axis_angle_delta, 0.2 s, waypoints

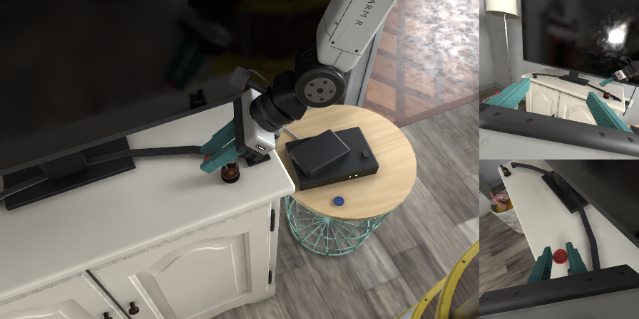R 551 -516 809, 68 -13 -72, -22 -98 -2, 28. L 528 17 950, 60 -80 -7, -80 -58 -14, 110. Camera 595 -47 1467, -12 -56 -82, -96 27 -4

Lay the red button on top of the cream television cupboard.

right position: 5.2 0.5 -0.8; rotation: 0.04 0.05 1.00 2.3; gripper: 2.0
left position: 0.0 0.0 0.0; rotation: -0.62 -0.71 -0.32 0.1
